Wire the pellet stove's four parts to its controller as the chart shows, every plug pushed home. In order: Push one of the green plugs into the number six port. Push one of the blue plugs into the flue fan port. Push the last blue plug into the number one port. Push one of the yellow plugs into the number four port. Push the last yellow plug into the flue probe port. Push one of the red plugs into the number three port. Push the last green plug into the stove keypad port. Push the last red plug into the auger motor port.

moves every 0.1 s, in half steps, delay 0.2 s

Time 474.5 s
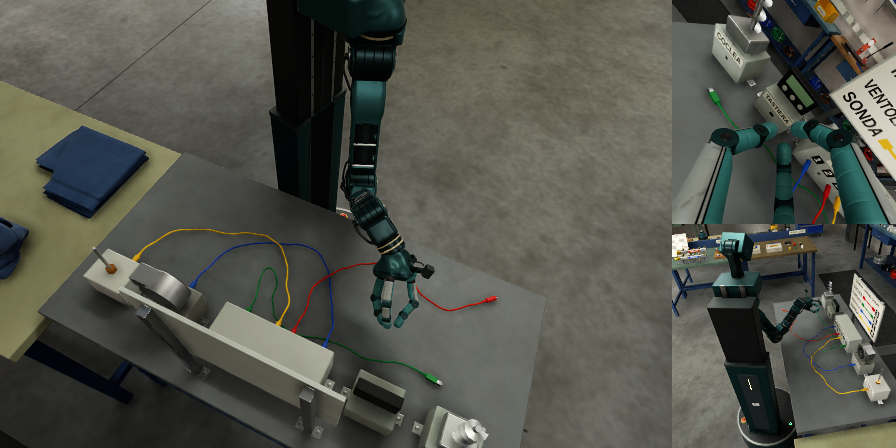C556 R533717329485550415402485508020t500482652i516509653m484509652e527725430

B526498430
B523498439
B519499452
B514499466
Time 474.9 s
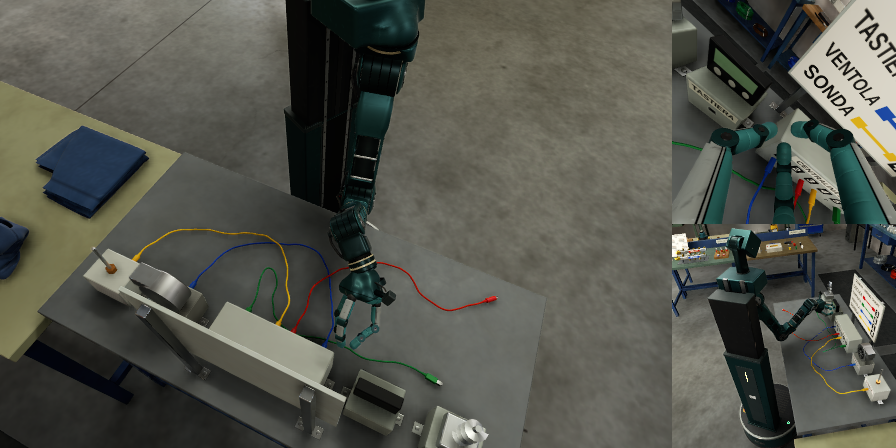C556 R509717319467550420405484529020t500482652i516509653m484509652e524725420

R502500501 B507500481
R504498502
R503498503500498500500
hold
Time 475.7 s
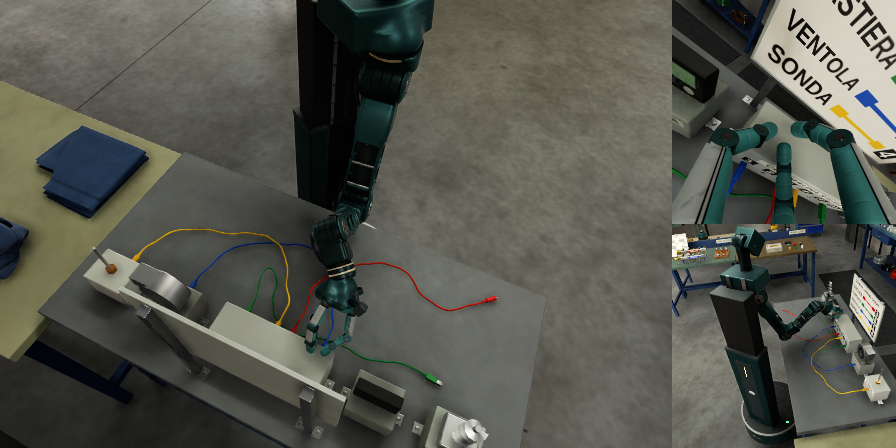C556 R499717317462550423408485536020t500482652i516509653m484509652e523725417

hold
R516500503505498498500t500494500i505503499m495503500
R534500501513496495500t500492500i507504499m493504500
R549502501518494493500
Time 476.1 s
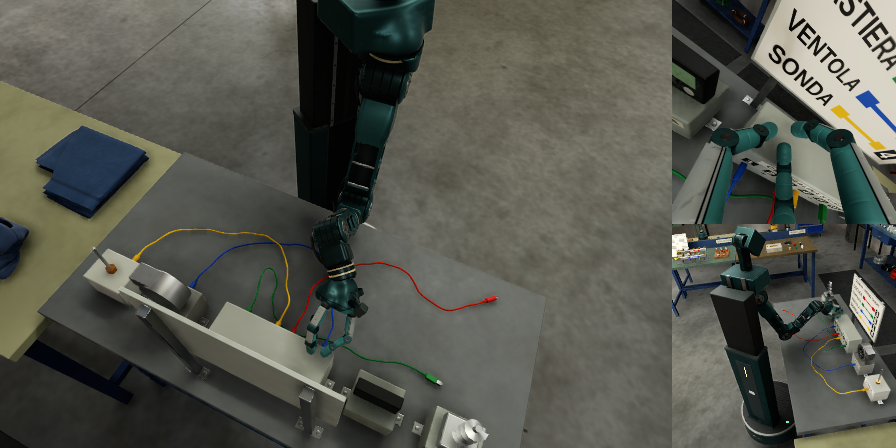C556 R499717317462551423408485536020t500482652i516509653m484509652e523725417

R559506503521494492500i504502500
R572514504526494489500
R583520505531492489500
R588524503533492488500
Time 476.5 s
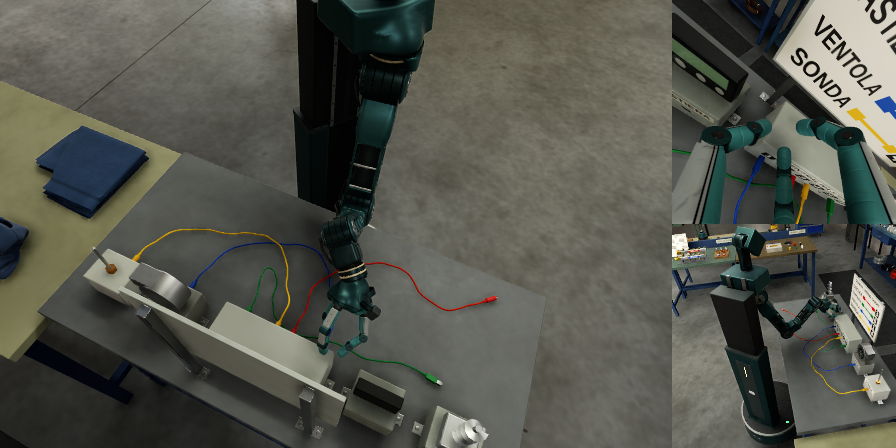C556 R510718318467562429406485530035t500474652i522513652m478513652e526723411

R587530500536492487500
R587532495534492486500
R586534491534490486500
R584536486533490488500
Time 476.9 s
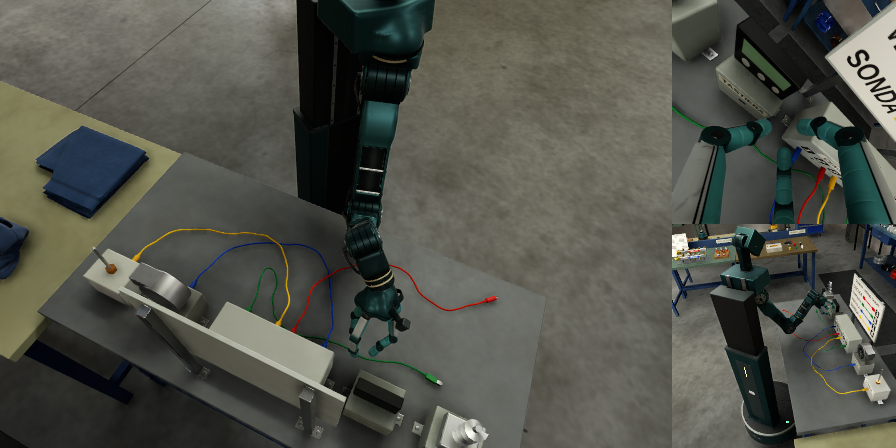C556 R528724319477580444403487522035t500474652i523513652m477513652e530719403

R582538481535492489500
R583538479535494489500
R583538479533492488500
R583538483533492488500
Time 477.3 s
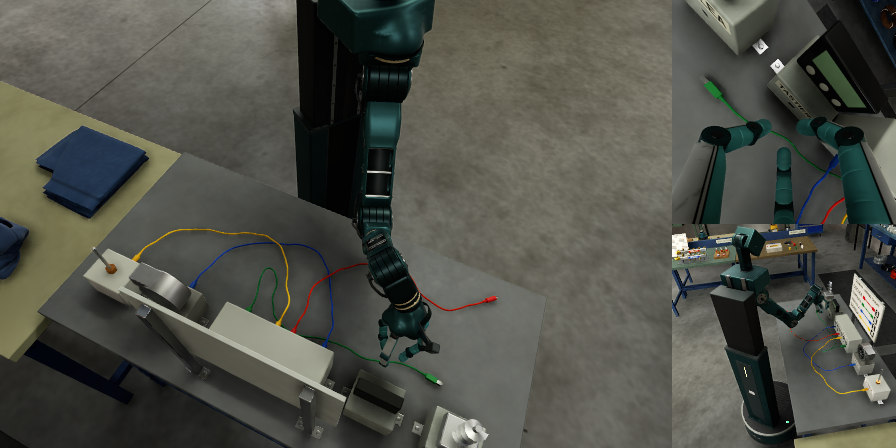C556 R545732316486592465401490513035t500474652i523513652m477513652e536712393

R582538485533492488500
R569532486531494489500
R553526483524496490500
R535520484518500493500
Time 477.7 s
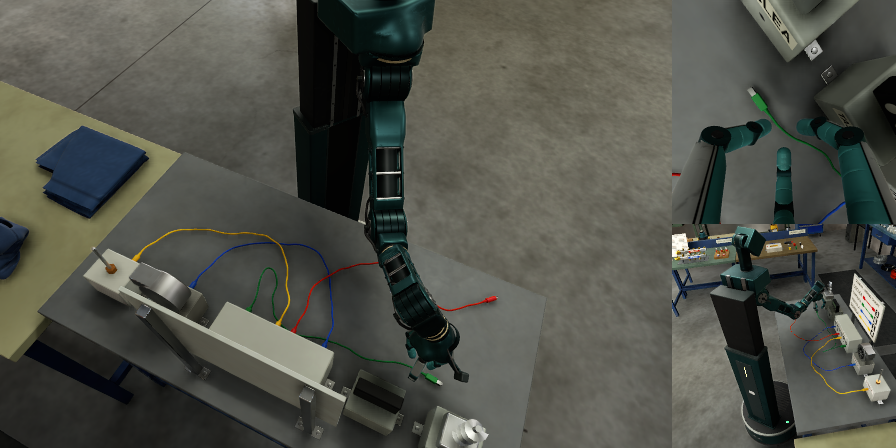C556 R563740313495599487400496506035t500474652i523513652m477513652e542701383

R522514490513500495500
R509506495506500496500
hold
hold
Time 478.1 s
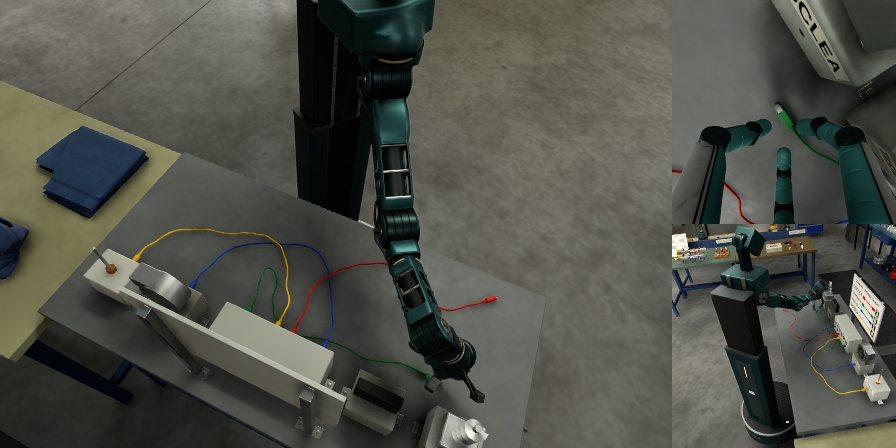C556 R569744311499600500400499505035t500474652i523513652m477513652e544693377

hold
R500514500500498500500
R501530498500496500500
R501536498
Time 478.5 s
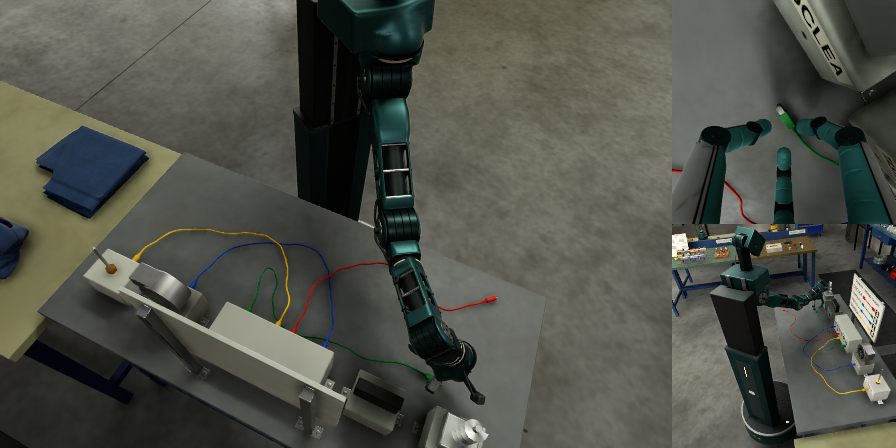C556 R569744311500600500400500505035t500474652i523513652m477513652e544693377

R500530500500498500500
R500526500
R499522502
R500512500
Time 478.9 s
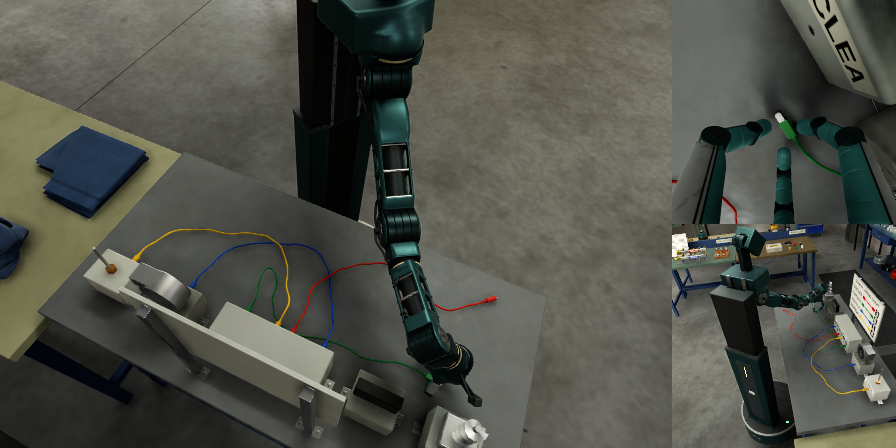C556 R569750311500600500400500503035t500474652i523513652m477513652e544693377

hold
hold
Rt500502500i499499500m502499500
Rt500504500i497498500m504498500
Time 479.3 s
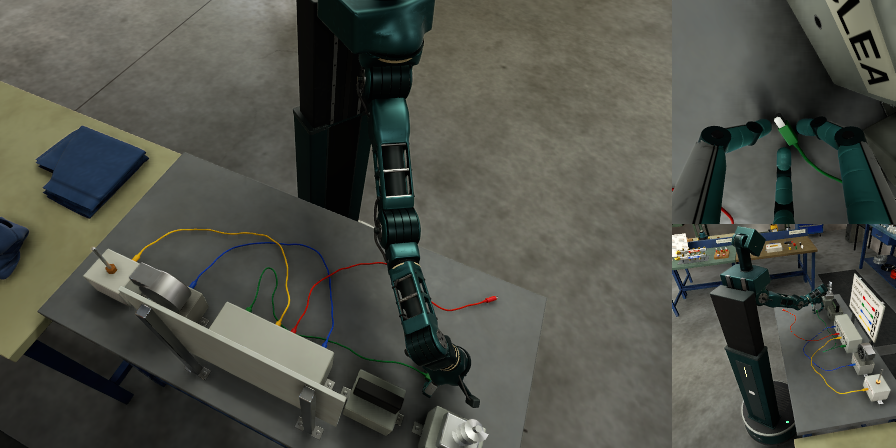C556 R569753311500600500400500503035t500474652i523513652m478513652e544693377

hold
Rt500504500i497498500m504498500
Rt500504500i497498500m504498500
Rt500504500i497498500
Rt500504500i497498500m504498500
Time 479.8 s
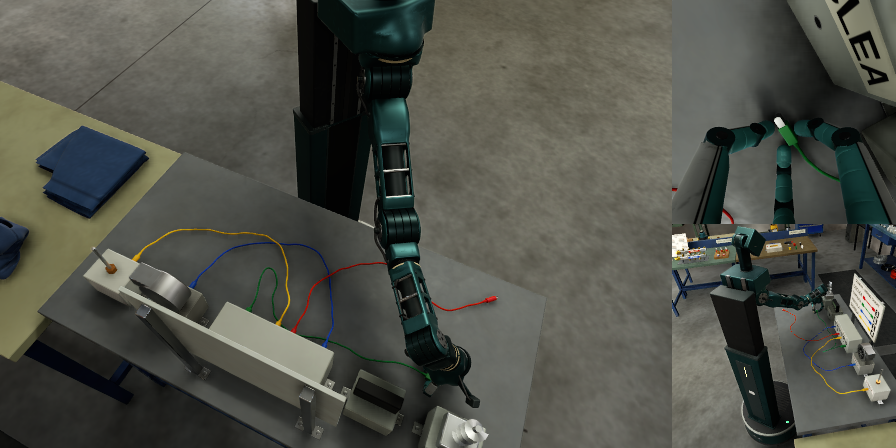C556 R569753311500600500400500503026t500479652i519511652m482510652e544693377

Rt500504500i497498500m504498500
Rt500504500i497498500
Rt500504500i501500500m504498500
Rt500505498i493496497m507496497
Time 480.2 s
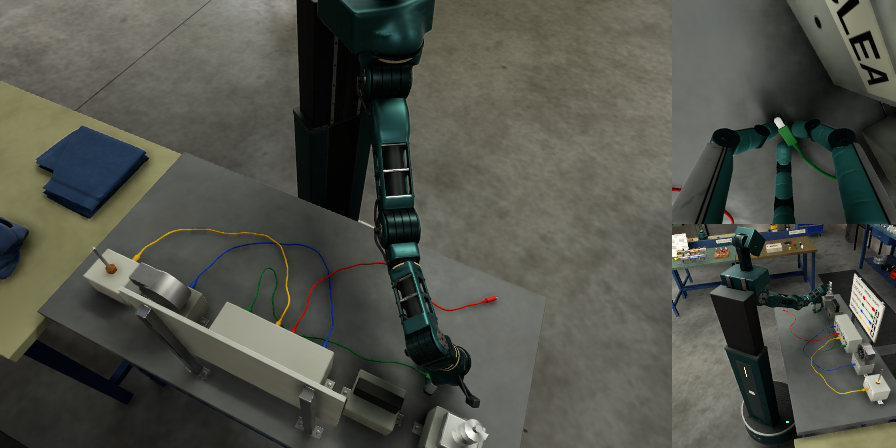C556 R569753311500600500400500503018t500484652i517510652m485509652e544693377

Rt500515492i479488487m521488487
Rt500524484i466481474m530483475
Rt500525483i465480472m531482473
Rt500521485m527484476
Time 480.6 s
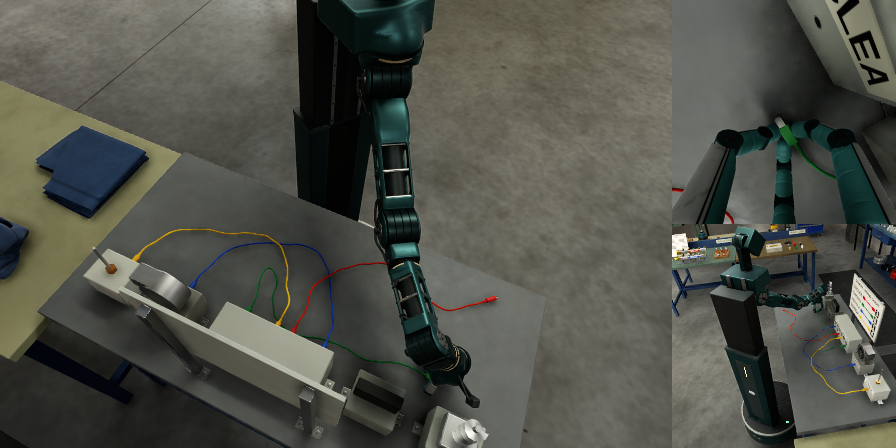C556 R569753311500600500400500503008t500491649i517510652m492504649e544693377

hold
Rt500519487
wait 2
R500482500
R501466503500502500500
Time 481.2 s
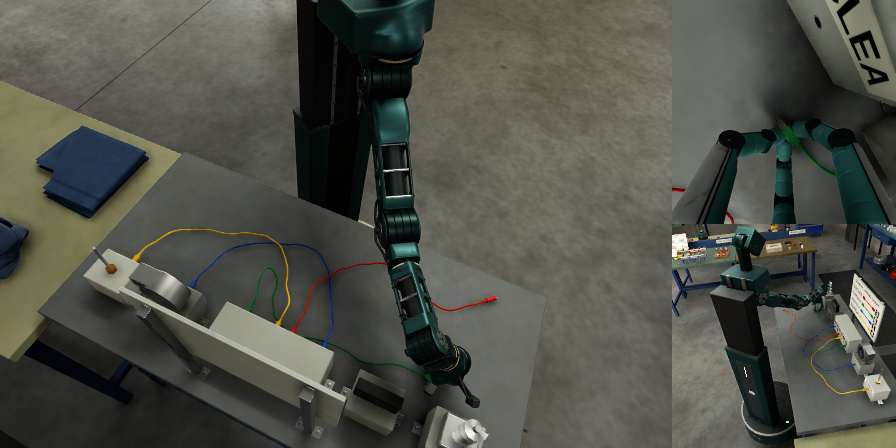C556 R569753311500600500400500503006t500493648i517510652m494504648e544693377

R503466508500510500500
R504478517500520500500
R504492521500530500500
R501498522500536500500
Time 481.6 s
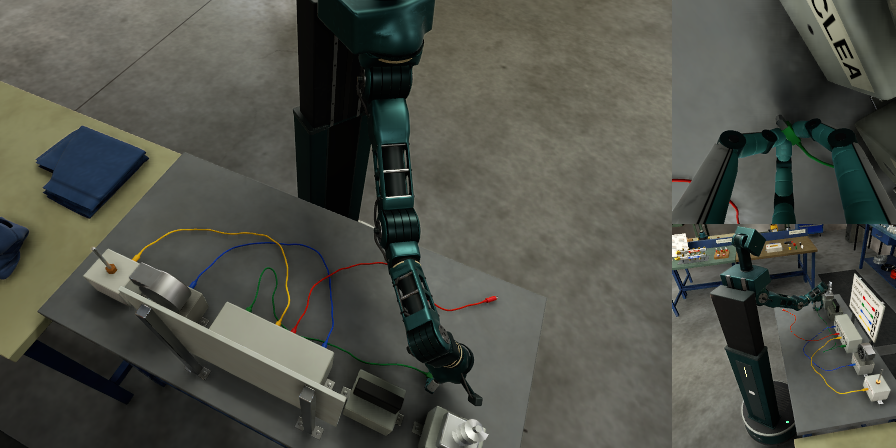C556 R570747312500600500400500508005t500494648i517510652m494503648e544696379

R499502523502540501500
R495502522502540501500
R495502522500540500500
R495500522500538500500
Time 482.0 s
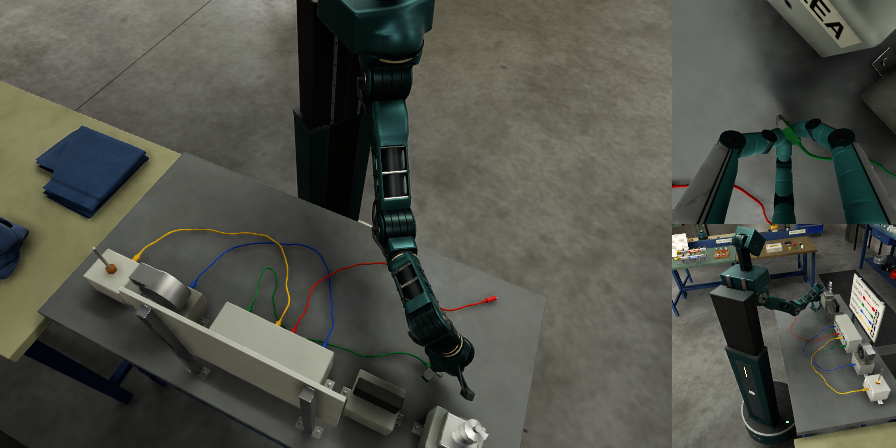C556 R570747317500600500406499533005t500494648i517510652m494503648e544705386

R497500518500534500500
R498504514500528500500
R500514504500520500500
R502524494500514500500
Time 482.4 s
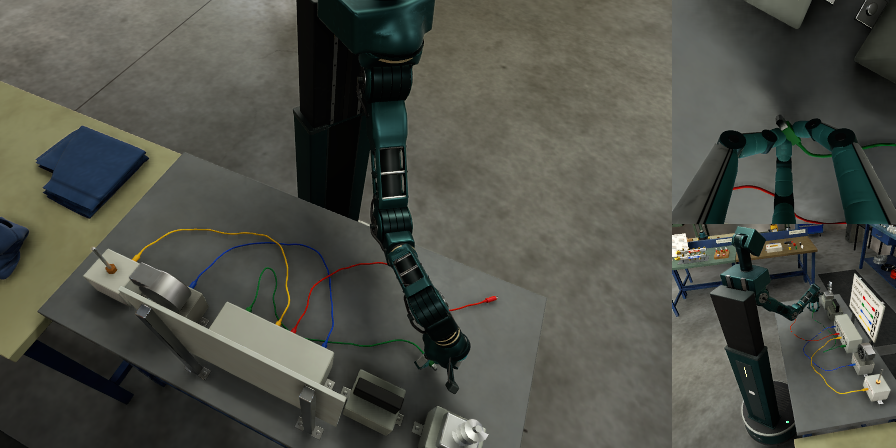C556 R569747320500600500417500556005t500494648i517510652m494503648e544710392

R505526489
R505524489t500517488m524486478
R503514493t500509493i472484480m517490486
Rt500494501i489494494m499500499
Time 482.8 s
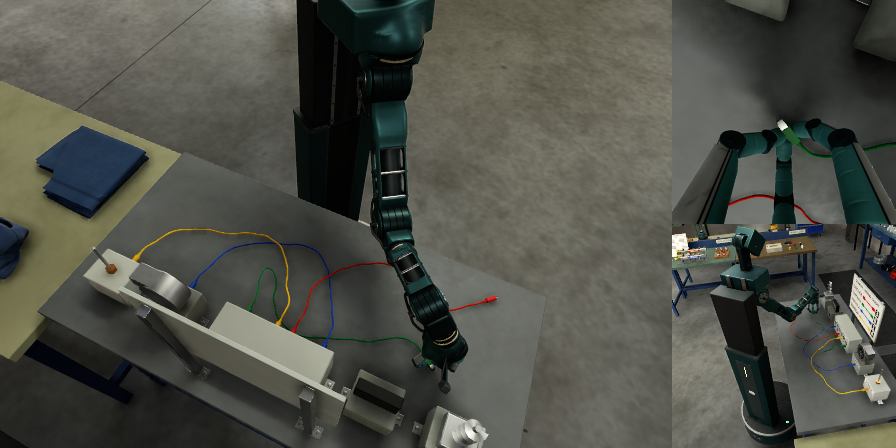C556 R569751320500600501422500563005t500494648i517510652m494503648e545711393

R500500500t500484505i502501500m486508504
Rt500482505i504502500m484509505
Rt500483505m483510505
Rt500492501m491505502
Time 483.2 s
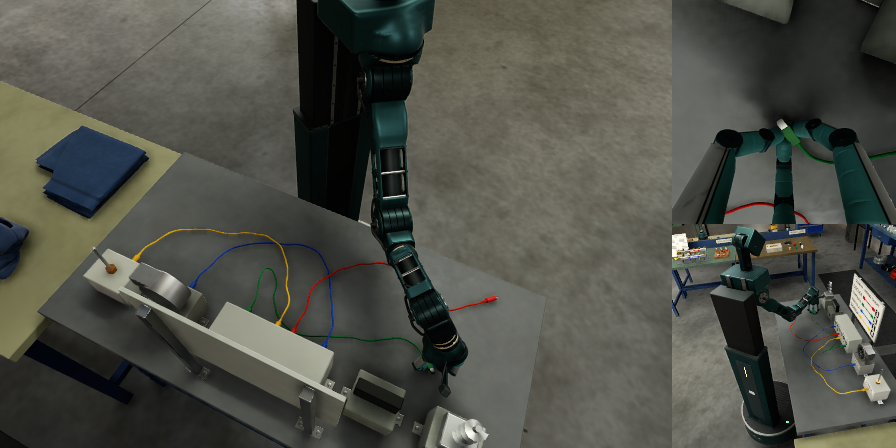C556 R570753319500600500422500562016t500484650i518510652m489507649e545711393

Rt500498500m498501500
hold
R500498500t500503499i497498499m504498499
R500496500t500507498i492495497m508495497
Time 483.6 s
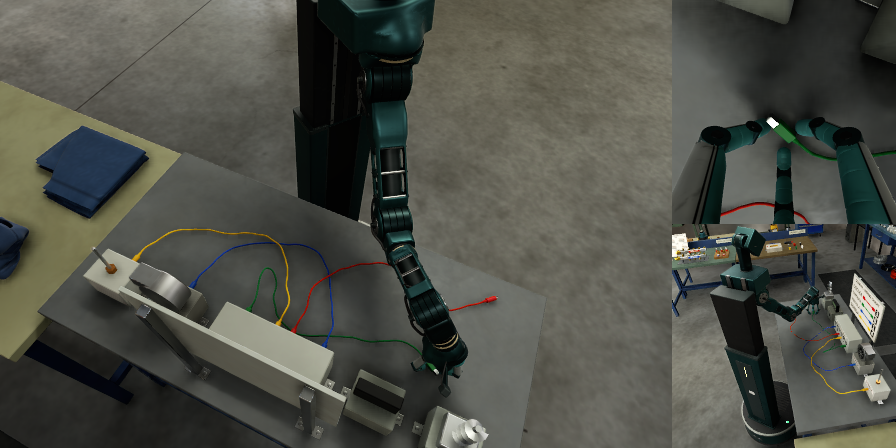C556 R570752319500600500422500562035t500473652i521512652m477513653e545711393

R501486498t500511496i487493494m512493494
R500478500t500509497i490494495m510494495
R500468500t500501501i500500501m500500501
R500464500t500498501i503502502m495503503
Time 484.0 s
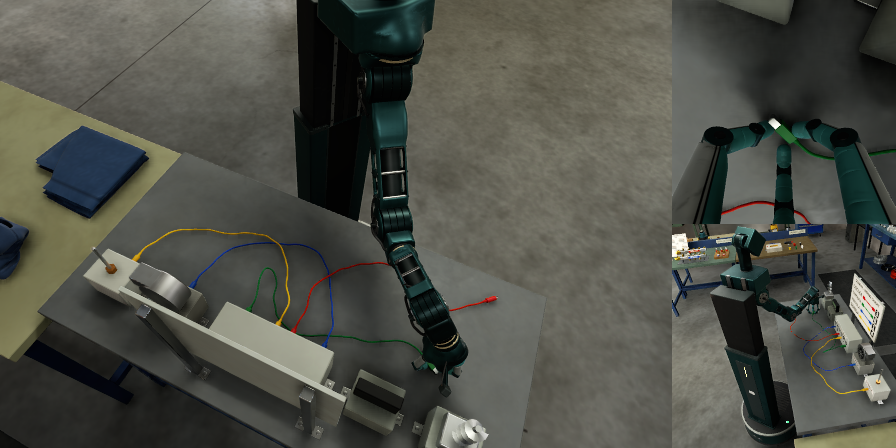C556 R570751319500600500422500562019t500480650i515509650m486508649e545710392

R500472500t500497501m494503503
Rt500499501i501501501m498501502
Rt500497501i504502501m496502501
hold
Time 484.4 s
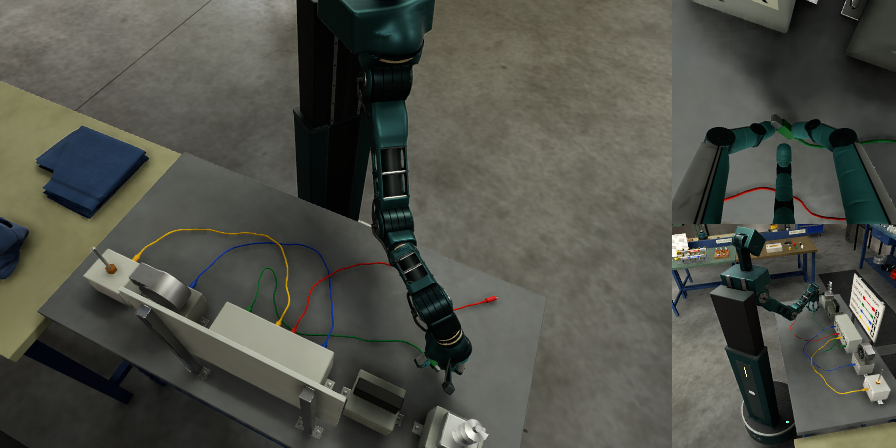C556 R570745319500600500422500562025t500478652i517510651m482510651e545709391

hold
hold
R504500502500494500500t500498500i503501500m498501500
R506500502500486500500
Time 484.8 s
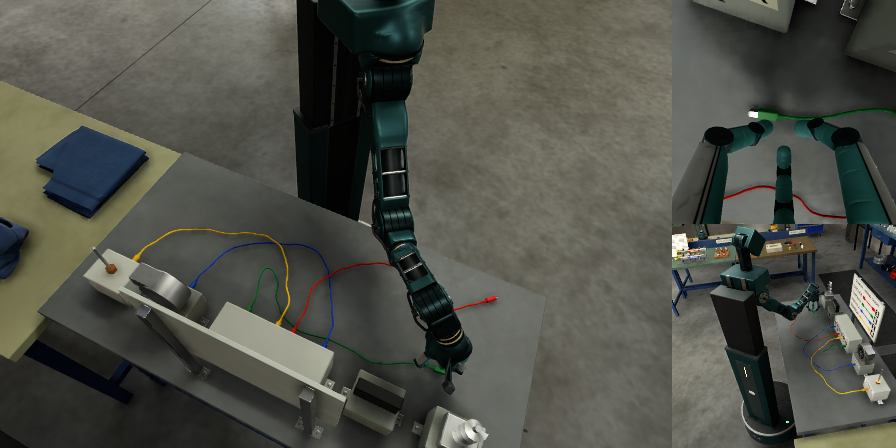C556 R570745319500600500422500562031t500476652i520512652m479512652e545709391

R507502503500478500500t500498500
R508502501499474502500
R510502498500468500500
R510500496500464500500
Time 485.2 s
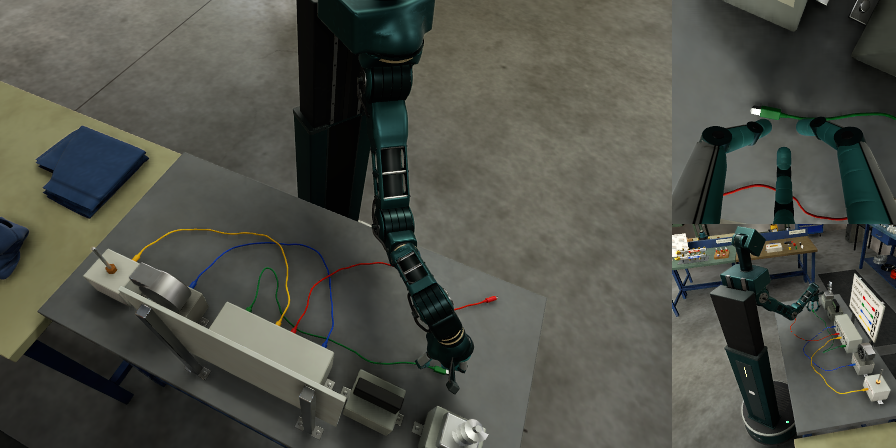C556 R571745319500600500415500553035t500474652i523513652m478513652e545708390

R508500492500462500500
R506500492500462500500
R507500490500460500500
R506500492500460500500
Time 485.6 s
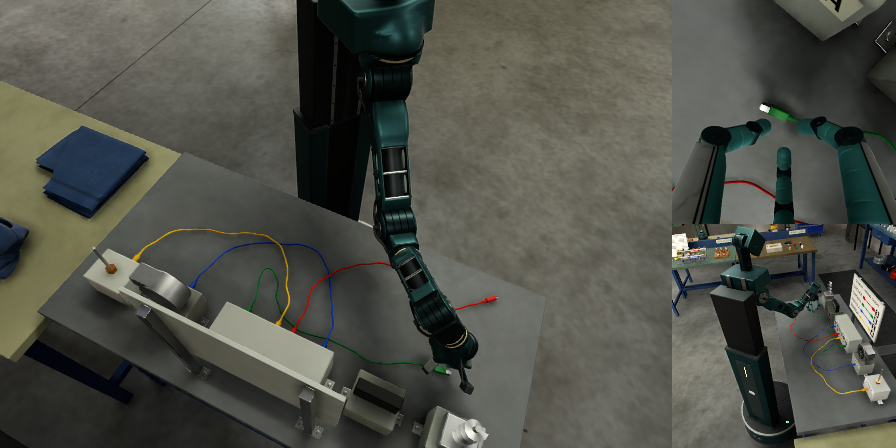C556 R573746318499600500405499531036t500474652i523513652m478513652e545704386

R507500494501462498500
R507500494501462498500
R506500496500464500500
R506498496500466500500
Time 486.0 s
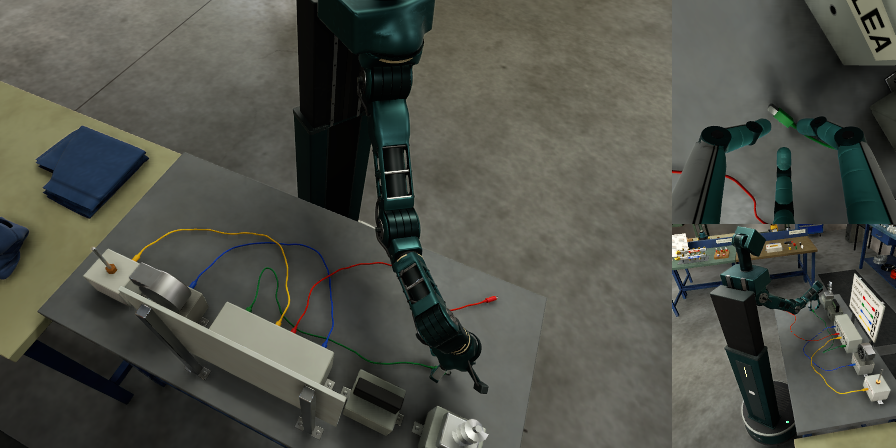C556 R574746317500600500400500503036t500474652i523513652m478513652e546698381

R503498497500472500500
R503498499500480500500
R502500501500488500500
hold
